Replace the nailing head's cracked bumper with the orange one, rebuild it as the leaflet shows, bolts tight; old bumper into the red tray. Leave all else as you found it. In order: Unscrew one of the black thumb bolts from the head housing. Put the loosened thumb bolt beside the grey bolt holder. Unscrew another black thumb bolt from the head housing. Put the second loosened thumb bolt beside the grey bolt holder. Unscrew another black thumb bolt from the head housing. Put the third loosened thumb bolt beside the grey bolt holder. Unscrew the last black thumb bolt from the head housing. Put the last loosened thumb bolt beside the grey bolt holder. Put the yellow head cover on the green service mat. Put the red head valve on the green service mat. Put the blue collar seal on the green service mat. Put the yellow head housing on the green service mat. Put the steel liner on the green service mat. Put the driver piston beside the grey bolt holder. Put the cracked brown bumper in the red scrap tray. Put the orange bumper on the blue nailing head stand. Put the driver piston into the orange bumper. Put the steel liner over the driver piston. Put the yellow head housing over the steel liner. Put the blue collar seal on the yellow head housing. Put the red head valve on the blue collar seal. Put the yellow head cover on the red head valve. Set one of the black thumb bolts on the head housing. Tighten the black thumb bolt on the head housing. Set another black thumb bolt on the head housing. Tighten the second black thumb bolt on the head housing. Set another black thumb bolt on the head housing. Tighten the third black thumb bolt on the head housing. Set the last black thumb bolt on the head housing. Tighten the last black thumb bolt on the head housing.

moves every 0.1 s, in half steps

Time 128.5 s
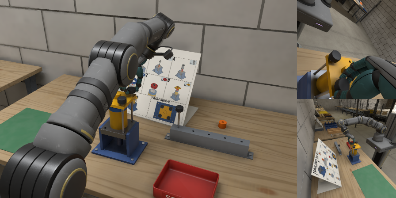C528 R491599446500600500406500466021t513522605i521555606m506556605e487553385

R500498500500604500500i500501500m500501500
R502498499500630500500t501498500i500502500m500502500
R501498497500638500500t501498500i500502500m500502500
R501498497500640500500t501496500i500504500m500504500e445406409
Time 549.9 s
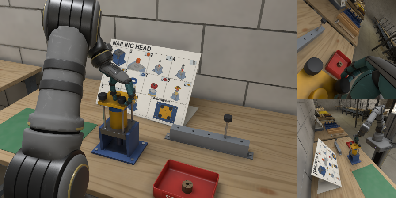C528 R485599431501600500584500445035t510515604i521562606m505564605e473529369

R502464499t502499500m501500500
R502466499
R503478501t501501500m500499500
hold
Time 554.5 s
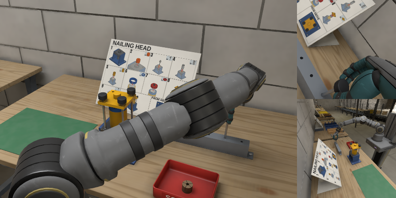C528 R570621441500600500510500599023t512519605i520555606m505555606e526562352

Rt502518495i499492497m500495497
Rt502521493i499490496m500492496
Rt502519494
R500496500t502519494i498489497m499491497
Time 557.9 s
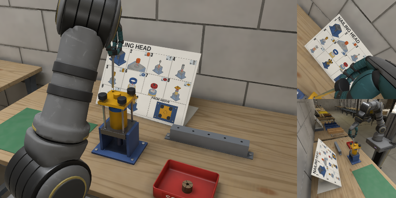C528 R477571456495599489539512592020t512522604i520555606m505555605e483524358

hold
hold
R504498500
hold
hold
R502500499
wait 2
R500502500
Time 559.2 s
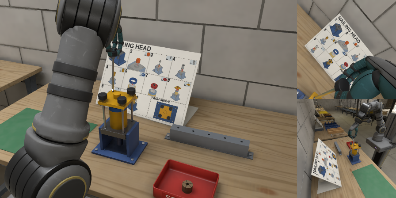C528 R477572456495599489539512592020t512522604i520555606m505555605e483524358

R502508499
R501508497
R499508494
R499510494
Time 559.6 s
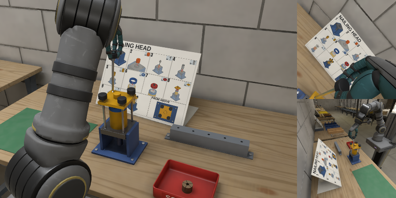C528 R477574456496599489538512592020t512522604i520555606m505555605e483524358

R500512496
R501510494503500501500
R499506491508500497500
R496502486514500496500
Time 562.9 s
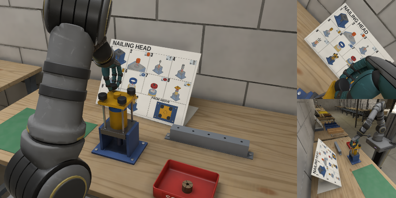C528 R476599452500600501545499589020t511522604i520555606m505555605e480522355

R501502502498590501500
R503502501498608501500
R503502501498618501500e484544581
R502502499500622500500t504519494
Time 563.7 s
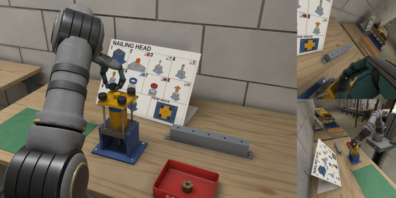C528 R476599452500600500597500474020t510522604i521553605m505555605e472539380

R500502500499596498500
R500502500500572500500
R502502499500554500500t506520494
R500502500500536500500e476544522
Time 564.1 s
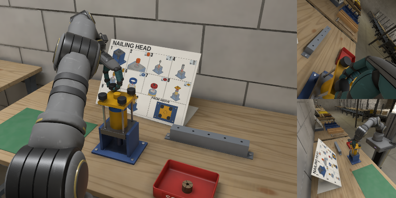C528 R476599452500600500576500436020t511522604i521553605m505555605e468552389

hold
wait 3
R503500501
hold
hold
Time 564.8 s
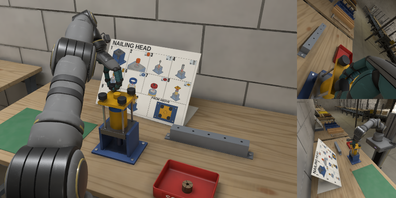C528 R476599452500600500573500432020t511522604i521554605m505555605e465555391

hold
R500500500500488500500t505515496i498491497m500493497
R501502502500468500500t502505499i499497499m500498499
R501500502501428502500t500499500i500501500m500501500
R501500502501392502500i500501500m500501500
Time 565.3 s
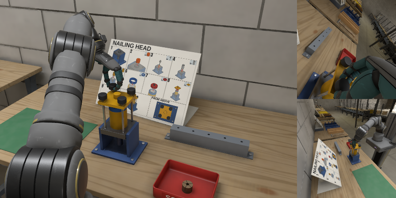C528 R476599452500600500584500445022t512521604i521555605m505556605e466549387

R503500501500366500500t499498500i500501500m500501500
R500500500500358500500t499498500i500502500m500502500
R501498497500356500500t500496500i500505500m500504500e533410394
R501498497500354500500t500496500
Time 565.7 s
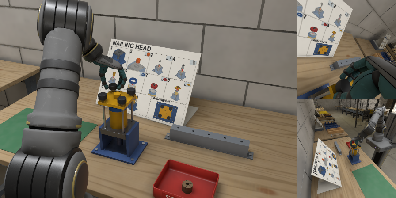C528 R476599453500600500597500524027t512518604i521558605m505559605e470530371

R501498497501354502500t501499500
R501498497501356502500i499501500
R501498497501362502500
R502498499501370502500
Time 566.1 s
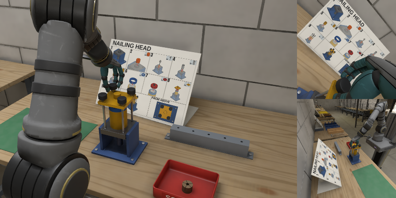C528 R475599452500600499545501589031t513517604i520561606m505561605e475522356

R504500502501374502500e602520481
R505500504501374502500
R506494506502370503500
R505488504503362505500
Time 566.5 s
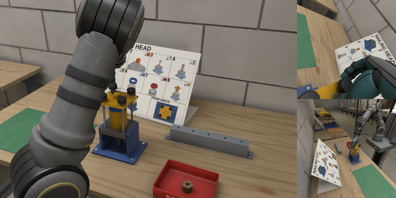C528 R475600452502600498471502596031t513517604i520561605m505561605e495528355

R507488503501358506500
R507492503499354506500
R506498501498354504500
R503502501498354504500
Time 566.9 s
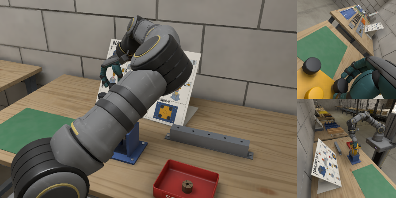C528 R476598452502600501414501550031t513517604i520561605m505561605e511549367

R502504499498364504500
R502504499497382502500
R501502497496412500500
R501500494496448500500
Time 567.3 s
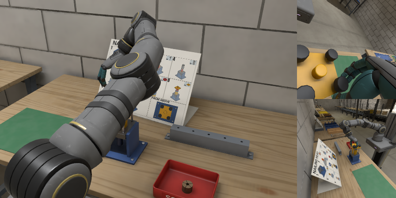C528 R476599453500600502405500469031t513517604i520561605m505561605e496562386

hold
hold
hold
hold
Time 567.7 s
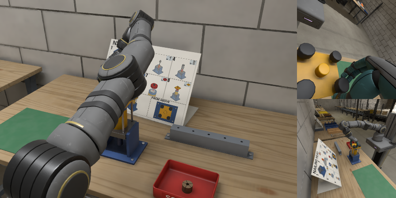C528 R476599452500600500408500460031t513517604i520561605m505561605e491564389

hold
hold
R499500498
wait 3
R502500499500502500500t500503500i500497500m500498500
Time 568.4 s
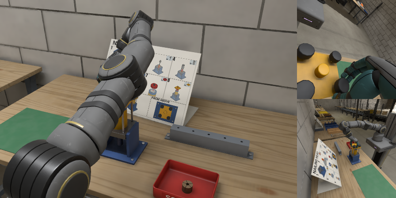C528 R476599452500600500408500460031t513517604i520561605m505561605e491564389

R502500499500504500500t500505500i500494500m500495500
R502498499500508500500t500505500m500495500
R502498499500516500500t500505500i500494500m500495500
R502498499500536500500t500499500i500499500m500495500
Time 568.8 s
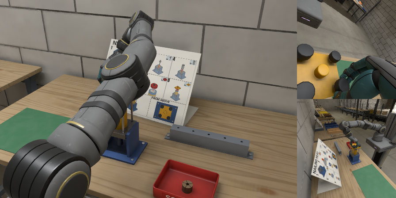C528 R476599452500600499407500464023t513521605i520556606m505557606e494563388

R502498499502562499500t500502499i500498499m500499499e584470438
R502498499502594499500t501508498i499495498m500497498
R502498499501620502500t502515496i499492497m500495497
R502498499501634502500t502517495i499490497m500493497
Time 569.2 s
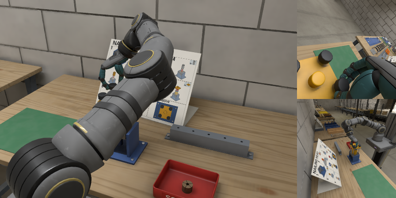C528 R476599452501600500401502511021t512522604i520556605m505556605e508556375

R501498497502640503500
R501498497501640502500i498491498
R499500498501640502500t503516496
R499502498500640500500
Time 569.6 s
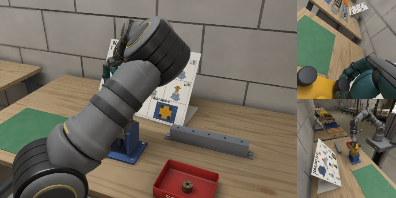C528 R476599452501600499433501575020t511522604i521555605m505555605e507537358

R499504498500638500500
R501500497502634499500
R502498499503628501500
R502498499503628498500t506515496
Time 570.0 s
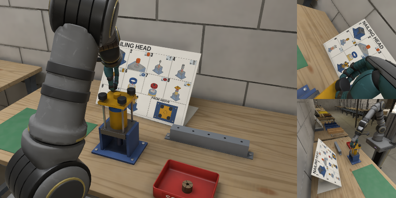C528 R476599452500600498517502599020t511523604i520556606m505556604e480522354

R501498502503632498500
R501498502502638496500e467526563
R501498502502640496500
R501498502501642497500
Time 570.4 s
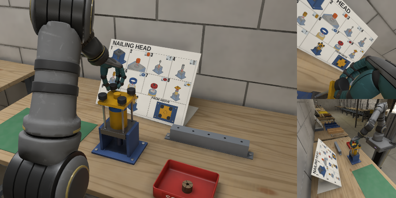C528 R476599452499600500582501557020t513523604i520556606m505555604e472525363

R501498502501640497500
R501500502499640498500
R501500502499640498500
R501500502499628498500
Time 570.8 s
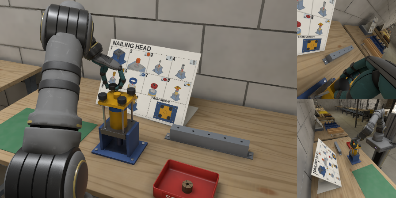C528 R476599452499600500597501477020t513522604i520555606m505555604e467538380

R500500500499608498500
R500500500499572498500
R502500499499538498500
hold
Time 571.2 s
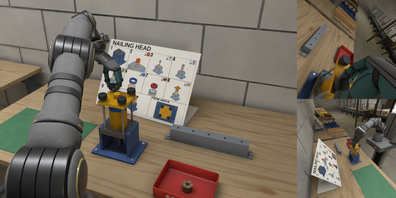C528 R476599452500600500574500433020t512522604i520555606m505555605e465554390

hold
hold
R503498501500488500500t502511497i499493498m500496499
R503498501500468500500t501502500i500498500m500499500
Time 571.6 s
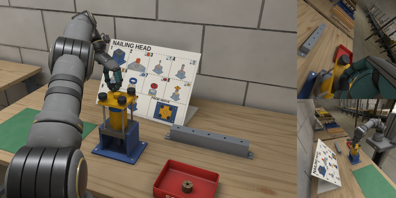C528 R476599452500600500574500433021t513522604i520556606m505555605e465554390

R503498501500428500500t500499500i500501500m500501500e514418454
R503498501500392500500t500498500i500501500m500501500
R503498501500366500500t500498500i500502500m500502500
R501498497500356500500t500498500i500503500m500502500
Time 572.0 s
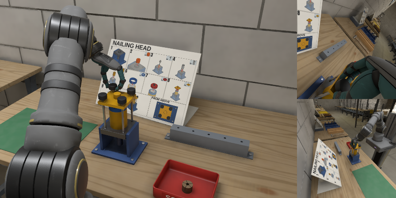C528 R476599453500600500598500481025t513520605i520557606m505557605e467538380

R501498497500354500500t500497500i500504500m500504500
R501498497500354500500t500497500m500502500
R501500497500354500500t500498500i500503500
R501500497499356503500t499500500i500501500m500501500
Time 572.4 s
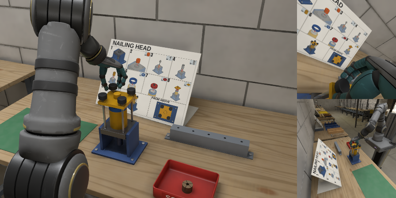C528 R476599452500600499578500563031t513517605i520561606m505560605e472524362

R501500497499364503500t500501500
R503498501501374502500e562494463
R504498502501380502500
R505498504501380502500
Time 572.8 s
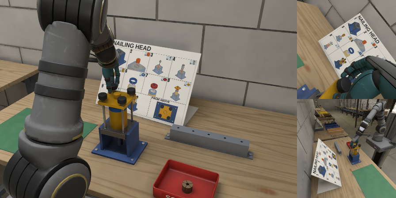C528 R475600452501600498510502599031t513518605i520562606m505561605e481522354

R503494505502374503500
R503490505503366505500
R505490504501360506500
R506494501500356504500
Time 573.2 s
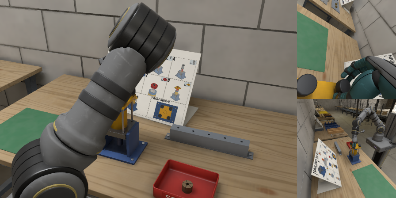C528 R475599452502600500438502578031t513518605i520562606m505561605e506536358

R506498501499354506500
R504500500498354504500
R503502498497360502500
R501504497497378502500
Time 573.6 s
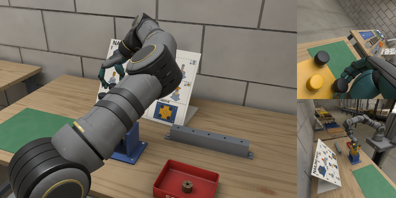C528 R476598453501600502400501503031t513518605i520562606m505561605e507556376

R501504497497404502500
R501502497496442500500
hold
R501500494497492499500
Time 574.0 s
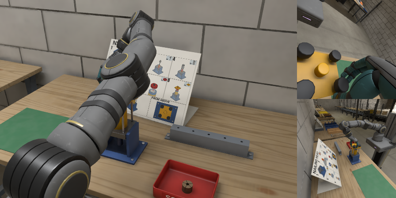C528 R476599453500600501408500461031t513518605i520562606m505561605e492563388

hold
R501500497
hold
Rt500504500i500494499m500496500
R502500499500502500500t500505500i500493499m500495500
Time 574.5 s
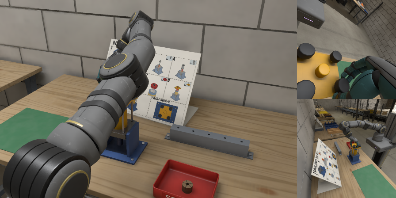C528 R476599452500600500408500460029t513518605i520560606m505560605e492564388

R502500499500504500500t500505500
R502498499500510500500t499500500i500495500m500495500
R502498499500520500500t500499500i500501500m500498500
R502498499500542500500t501506498i499498499m500498499e558482461
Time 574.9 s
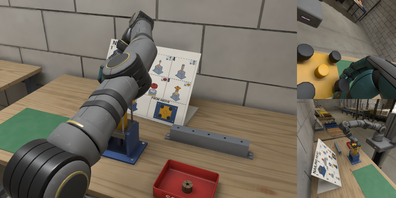C528 R476599452500600500406500465024t512520605i521556606m505556606e495562387

R503500501500568500500t501514497i499496499m500496498
R502498499500600500500t502518495i499492498m500494497
R502498499501622502500m500493497
R501498497501636502500i498491497
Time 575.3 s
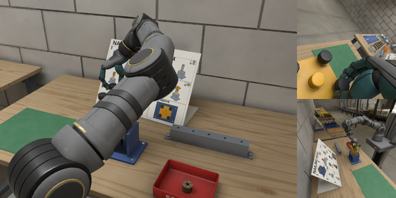C528 R476599452501600500401501515021t512523604i521556605m505556605e508555374

R499498498501640502500
R499498498501640502500
R499500498501640502500
R499502498500640500500
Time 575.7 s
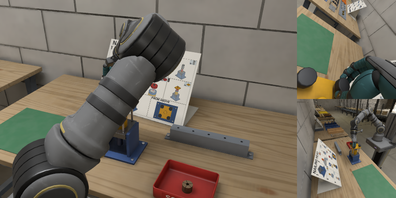C528 R476599452501600499444501583020t511522604i520555605m505555605e504535357

R499504498500638500500
R502500499502632499500
R502498499504628500500t505516495i499492498m500493498
R502498499504630500500e423492520
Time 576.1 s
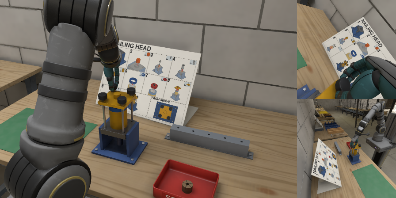C528 R476599452500600498520502598020t511523604i520556605m505556604e478522354

R501498502503634498500
R501498502502640496500
R501498502501640497500
R501498502501642497500
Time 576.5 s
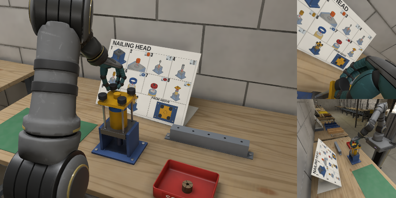C528 R476599452499600500585501553020t512523604i520556605m505556605e471525364

R501498502501640497500
R501498502498640497500
R501498502499638498500
R502498499499624498500
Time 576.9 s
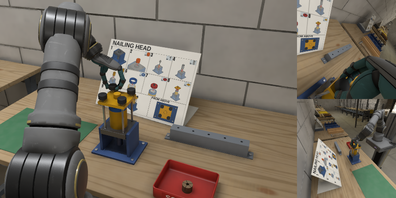C528 R476599452499600500596501473020t512522604i520555605m505556605e466539381

R502498499499602498500
R502498499499566498500
hold
hold
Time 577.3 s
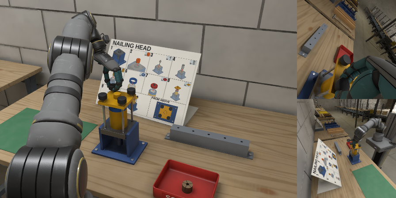C528 R476599452500600500574500432020t512523604i520556605m505556605e464554390

R502498499
Rt505516496
Rt504513497i499493498m500494498
R502498499500488500500t501505499i500497499m500498499
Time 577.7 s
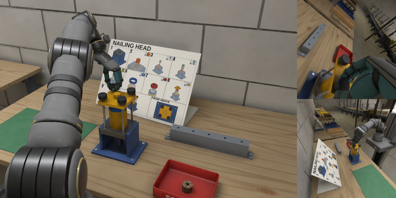C528 R476599452500600500573500432021t513522604i520556605m505555605e464555390

R503498501500472500500t499500500i500501500m500501500
R503498501500434500500t499499500i500501500e512422455
R503498501500396500500t499498500i500502500m500502500
R502498499501368502500t500498500i500502500m500502500
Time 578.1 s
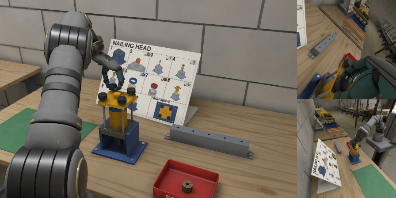C528 R476599453500600500591500459024t512520604i520557605m505558605e466544384

R501498497501356502500t500497500m500503500
R501498497500354500500
R501498497500354500500i500501500
R501500497500354500500
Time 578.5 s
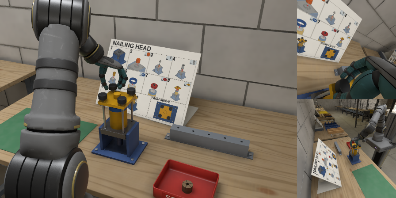C528 R476599452500600500590500543029t512518604i521559605m505560605e470527366

R501500497501356502500i500501500
R501500497501364502500
R502498499501374502500i500501500e560492460
R504500502501380502500
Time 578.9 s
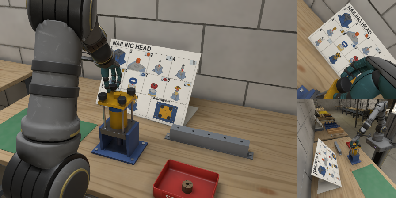C528 R475600452501600499530501596030t512518604i521560605m505561605e476521355

R505498504501380502500
R505496504502374503500
R505490504501366506500
R507490503501360506500
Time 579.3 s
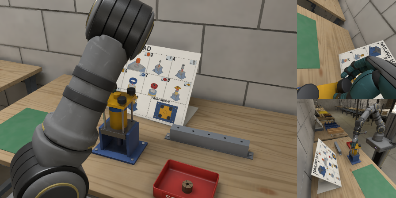C528 R475600452502600499457502590031t512518604i521561605m505561605e498530356

R507492503500356504500
R506498501500356504500
R503500501498354504500
R502502499497358502500
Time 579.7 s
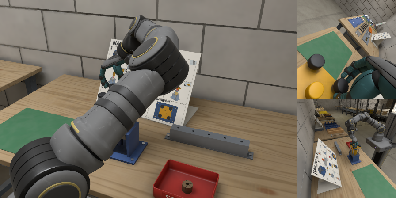C528 R476599452501600501404501527031t512518604i521561605m505561605e509551370

R502504499497374502500
R501504497497400502500
R501504494496440500500
R501502494496472500500
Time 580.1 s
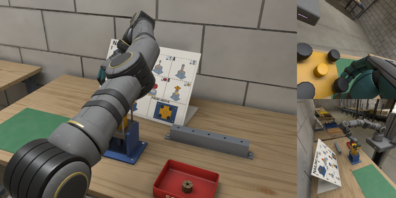C528 R476599453500600501407500464031t512518604i521561605m505561605e494563387

hold
hold
hold
Rt501504500i499497500m500497500
